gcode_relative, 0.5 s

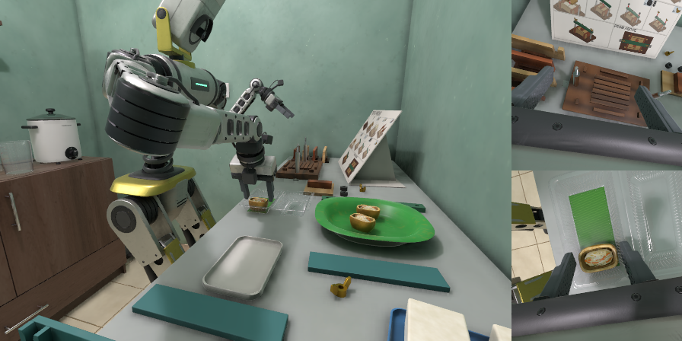R 296 -64 44, 3 42 -91, 100 -8 0, 60. L 314 501 248, 76 -4 -65, -4 -100 1, 110. Base. Camera 454 -725 275, -24 94 -23, 97 24 -1

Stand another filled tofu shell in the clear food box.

T1 G91 G1 X52.2 Y-18.8 Z51.8 A0.1 B-0.1 C-6.8 S62.2
